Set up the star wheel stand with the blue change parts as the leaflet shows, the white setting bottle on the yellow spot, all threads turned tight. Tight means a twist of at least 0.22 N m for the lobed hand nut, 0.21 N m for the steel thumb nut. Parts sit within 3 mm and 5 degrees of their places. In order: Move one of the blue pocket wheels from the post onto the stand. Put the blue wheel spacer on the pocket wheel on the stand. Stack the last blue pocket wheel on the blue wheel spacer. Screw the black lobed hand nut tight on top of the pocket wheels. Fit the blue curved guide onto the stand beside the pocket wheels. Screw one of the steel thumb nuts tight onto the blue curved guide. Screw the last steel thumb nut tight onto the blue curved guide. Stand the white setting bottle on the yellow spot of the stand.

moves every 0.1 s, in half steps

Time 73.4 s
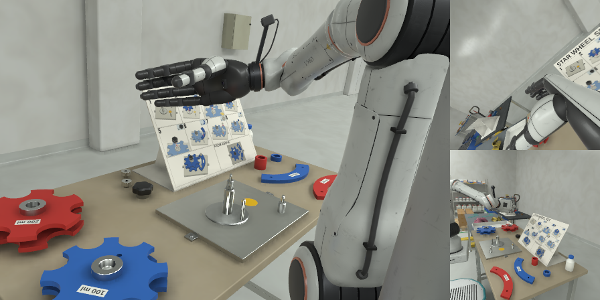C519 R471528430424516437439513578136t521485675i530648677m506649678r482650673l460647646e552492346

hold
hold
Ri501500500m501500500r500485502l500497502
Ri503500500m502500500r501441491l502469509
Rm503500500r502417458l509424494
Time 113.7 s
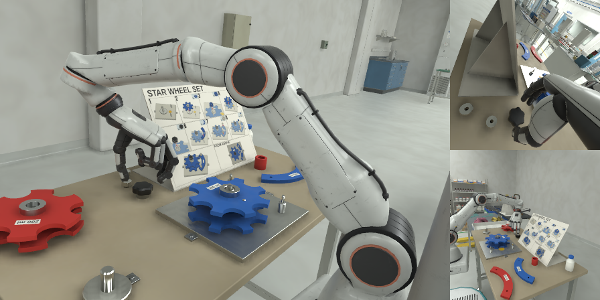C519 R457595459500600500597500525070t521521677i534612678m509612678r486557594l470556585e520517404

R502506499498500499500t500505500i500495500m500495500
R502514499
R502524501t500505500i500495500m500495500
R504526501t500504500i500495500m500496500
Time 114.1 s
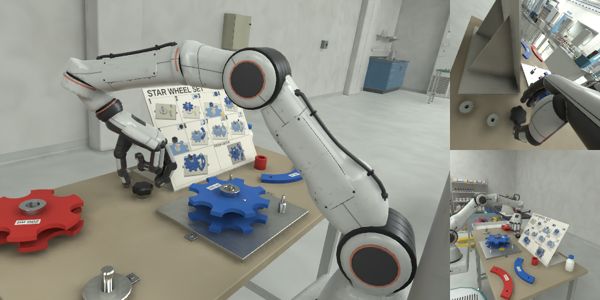C519 R457599459500600500597500525059t522526677i534606678m509606678r486557594l470556585e519518404

R504526499t500504500i500495500m500496500
R502520501t500504500i500495500m500496500
R502514501t500504500i500495500m500496500
R502508501t500504500i500495500m500496500
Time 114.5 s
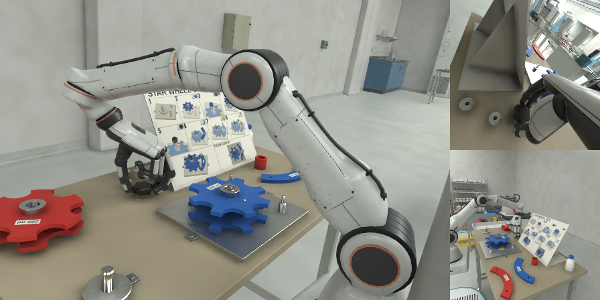C519 R457603459500600500597500525049t522530677i534600678m509601678r486557594l470556585e518519404

Rt500499500i500501500m500496500
Ri500501500m500496501
Rm500500501
Rt500512499i499493499m500497499r500500498l500500499
Rt501523495i499488497m500492496r500500496l500500496
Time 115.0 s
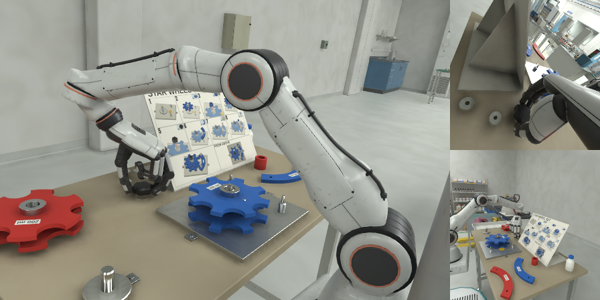C519 R457603459500600500597500525046t521532677i534600678m509598678r486557593l470556584e518519404

Rt502530493i498484497m500487495r500500496l501501496
Rr500500496l501501496
Rt503528493i498484497m499487496r500500496l501501497
Ri498484496r500501496l501501497
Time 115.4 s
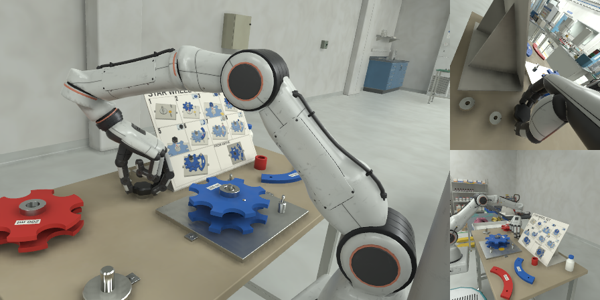C519 R457603459500600500597500525044t521533677i534599678m509597678r486557587l470557578e518519404

Rr500501496l500501497
hold
Rr500501496l500501497
R504496499
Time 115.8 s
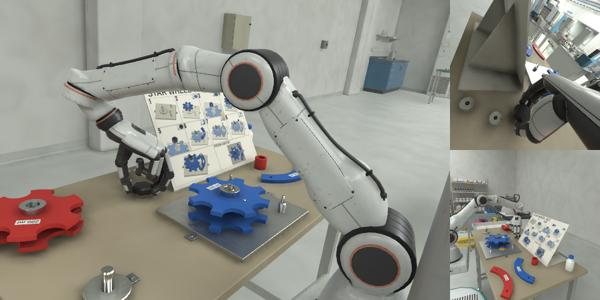C519 R457603459500600500597500525044t521533677i534599678m508597678r486558583l469558575e518519404

R504486499t503529492r500501497l500501497
R504472499r499502498
R518454495500494500500
R537442487500490500500r499502498
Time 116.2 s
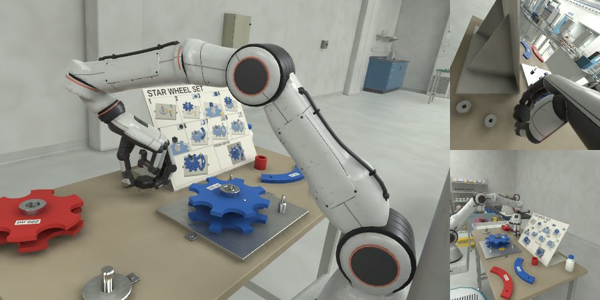C519 R460597458500600500596500528044t521533676i534599678m508597678r486560580l469559573e520516403

R562432480500484500500
R580434474500478500500
R591438469500474500500
R599444465501472498500
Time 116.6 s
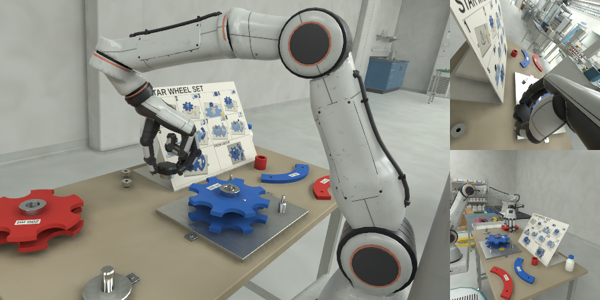C519 R477584452499600500590501544044t521533676i534599678m508597678r485561579l469559572e539502394

R603450464501470496500
R606458463499470496500
R606468463499470498500
R610478464501474498500
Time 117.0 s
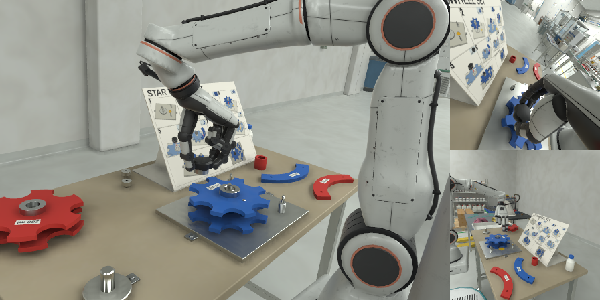C519 R499576445498600499577502563044t521533676i534599678m508597678r485561579l469559572e567492382

R601490466501480496500
R576504473499486496500
R548510484499492496500
R527510491
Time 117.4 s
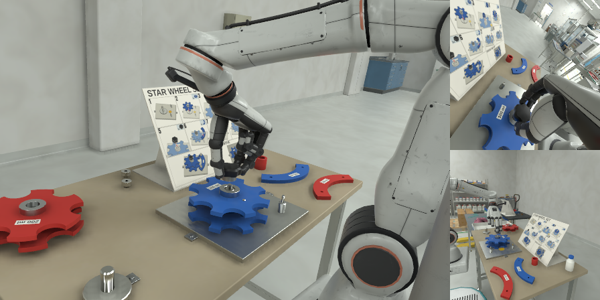C519 R514577440499600500571501571044t521533676i534599678m508597678r485561579l469559572e586493373

R512504495
R504502499501500498500
hold
hold
hold
